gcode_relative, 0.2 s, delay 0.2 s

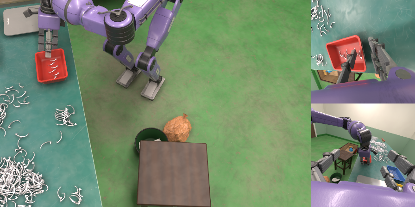R 336 -295 996, 64 77 -7, 77 -64 2, 128. L 561 -136 793, 42 4 -91, -66 -67 -34, 44. Camera 1123 620 1771, -49 -21 -85, -48 87 6

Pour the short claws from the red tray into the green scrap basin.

T2 G91 G1 X0.0 Y0.0 Z0.0 A0.0 B0.0 C0.0 S3.6
